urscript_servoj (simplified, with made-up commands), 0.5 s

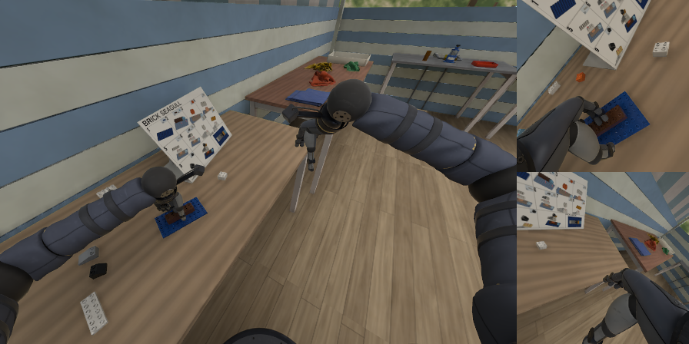R joints 86 50 -68 113 -117 90 -122, 547 -196 242, 0 0 -100, 100 0 0, 96, tips 15 -12 123, 21 106 124, 4 106 125, -13 107 122, -28 104 102. L joints 55 43 -61 111 40 -101 86, 523 213 50, -14 -9 -99, -82 -54 17, 40, tips 15 -19 125, 24 -74 126, 6 -74 125, -10 -40 65, -22 -39 58. Torso joints 603. Base. Camera 133 -10 561, 74 -8 -67, -11 -99 0
right: servoj([1.5055, 0.8705, -1.1846, 1.9809, -2.0445, 1.5765, -2.1211])
right: rq_move(0)
right: set_thumb([0.015, -0.012, 0.123])
right: set_index([0.021, 0.106, 0.124])
right: set_middle([0.004, 0.106, 0.125])
right: set_ring([-0.013, 0.107, 0.122])
right: set_little([-0.028, 0.104, 0.102])
left: servoj([0.9577, 0.7552, -1.0619, 1.9330, 0.6982, -1.7640, 1.5080])
left: rq_move(150)
left: set_thumb([0.015, -0.019, 0.125])
left: set_index([0.024, -0.074, 0.126])
left: set_middle([0.006, -0.074, 0.125])
left: set_ring([-0.010, -0.040, 0.065])
left: set_little([-0.022, -0.039, 0.058])
set_torso([0.603])
set_base([0.000, 0.000, 0.0000])

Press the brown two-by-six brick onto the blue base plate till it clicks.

right: servoj([1.5051, 0.8667, -1.1860, 1.9744, -2.0454, 1.5754, -2.1236])
left: servoj([0.9298, 0.7521, -1.0754, 1.9167, 0.6719, -1.7319, 1.5116])
left: rq_move(147)
left: set_middle([0.006, -0.075, 0.126])
left: set_ring([-0.010, -0.040, 0.066])
left: set_little([-0.021, -0.039, 0.059])
set_base([0.000, 0.000, 0.0002])
